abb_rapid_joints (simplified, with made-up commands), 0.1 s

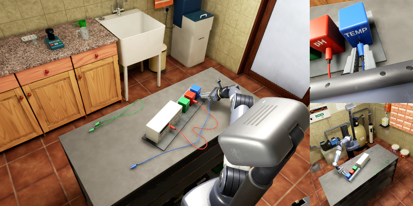R joints 40 78 36 -119 -61 -99, 700 -317 907, 70 41 -58, 50 -87 -1, 14. Torso joints 535. Base. Camera -198 502 1929, 65 -32 -69, -43 -90 2
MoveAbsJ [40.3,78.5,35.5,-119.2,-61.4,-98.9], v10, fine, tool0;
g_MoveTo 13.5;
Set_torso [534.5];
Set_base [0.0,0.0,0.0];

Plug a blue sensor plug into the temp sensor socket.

MoveAbsJ [39.9,78.8,34.7,-119.3,-61.3,-98.4], v40, fine, tool0;
g_MoveTo 0.4;
Set_base [0.1,0.1,0.0];
